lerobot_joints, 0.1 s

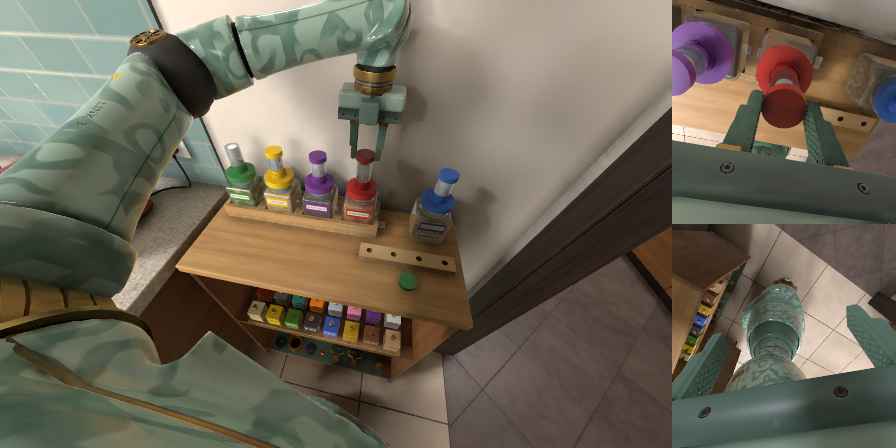R joints 160 74 -110 124 -116 151 -159, 299 -340 323, 0 -1 -100, -49 -87 1, 110. L joints 112 30 -90 80 143 -123 109, 552 175 214, 0 0 -100, 28 -96 0, 38. Torso joints 308. Base. Head 27 48. Camera 148 36 462, 59 31 -74, 46 -89 0
{"right_j1.pos": 160.3, "right_j2.pos": 74.3, "right_j3.pos": -109.5, "right_j4.pos": 124.2, "right_j5.pos": -115.8, "right_j6.pos": 151.3, "right_j7.pos": -159.0, "right_grip.pos": 100, "left_j1.pos": 111.6, "left_j2.pos": 30.4, "left_j3.pos": -89.6, "left_j4.pos": 79.8, "left_j5.pos": 142.6, "left_j6.pos": -123.1, "left_j7.pos": 109.0, "left_grip.pos": 35, "t1.pos": 308.2, "forward.pos": 0.0, "left.pos": 0.0, "turn_left.pos": 0.0, "pan.pos": 27.3, "tilt.pos": 48.0}

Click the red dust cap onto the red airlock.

{"right_j1.pos": 160.4, "right_j2.pos": 74.3, "right_j3.pos": -109.5, "right_j4.pos": 124.2, "right_j5.pos": -115.8, "right_j6.pos": 151.3, "right_j7.pos": -159.0, "right_grip.pos": 100, "left_j1.pos": 110.3, "left_j2.pos": 30.6, "left_j3.pos": -89.4, "left_j4.pos": 80.3, "left_j5.pos": 141.0, "left_j6.pos": -121.9, "left_j7.pos": 108.6, "left_grip.pos": 26, "t1.pos": 308.1, "forward.pos": -0.1, "left.pos": 0.1, "turn_left.pos": 0.0, "pan.pos": 27.3, "tilt.pos": 48.0}
